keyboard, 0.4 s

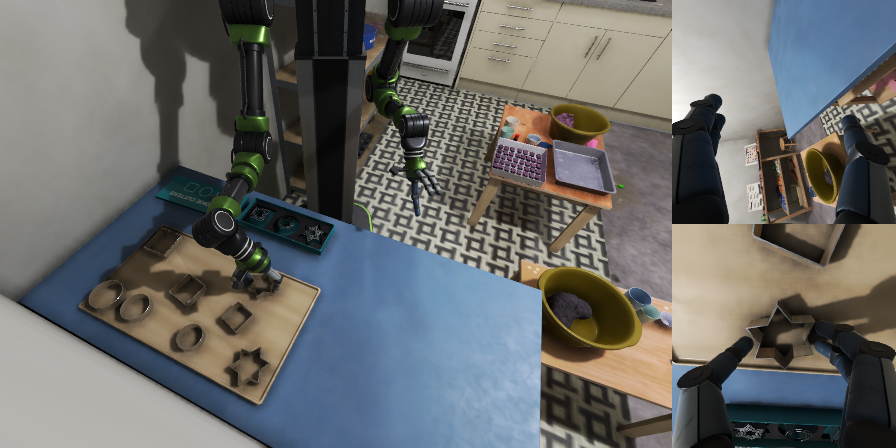R -199 780 430, 1 100 0, -97 1 24, 69, tips 0 -43 146, 12 42 147, -12 42 147. L 277 671 645, 17 32 -93, -6 95 31, 126, tips 0 75 145, 12 -74 147, -12 -74 147. Base. Camera 1612, 1 77 64, 100 -1 0

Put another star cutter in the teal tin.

R> x14 thumb 0 8 0 index 0 -8 0 middle 0 -8 0
